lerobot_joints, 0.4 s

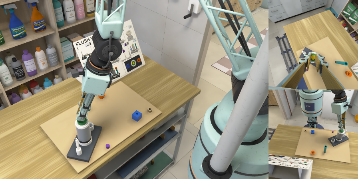R joints -34 32 141 149 14 10, 497 368 212, 20 29 -94, 82 -57 0, 19. Torso joints 284. Camera -122 676 946, 53 -52 -67, -68 -74 3
{"j1.pos": -34.2, "j2.pos": 31.9, "j3.pos": 141.1, "j4.pos": 149.2, "j5.pos": 14.0, "j6.pos": 10.4, "grip.pos": 11, "t1.pos": 283.8}

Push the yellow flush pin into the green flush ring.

{"j1.pos": -34.2, "j2.pos": 33.4, "j3.pos": 141.3, "j4.pos": 152.6, "j5.pos": 15.6, "j6.pos": 7.0, "grip.pos": 0, "t1.pos": 283.8}
